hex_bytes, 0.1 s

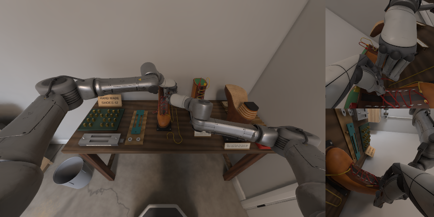R 74 415 541, 5 49 87, -97 -19 16, 6, tips 17 35 123, 18 67 124, 6 47 80, -11 43 71. L 45 412 582, 1 95 32, -96 10 -27, 0, tips 18 -43 123, 20 -59 125, 7 -48 68, -11 -47 60. Base. Head 0 42. Camera 618, 0 67 74, 100 0 0

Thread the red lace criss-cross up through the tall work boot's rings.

81084A80B76876A701F2C8008008008008008008008008008008008008038037F77EE87B8D4FFF800800800800800800800800800800800800800800800800800
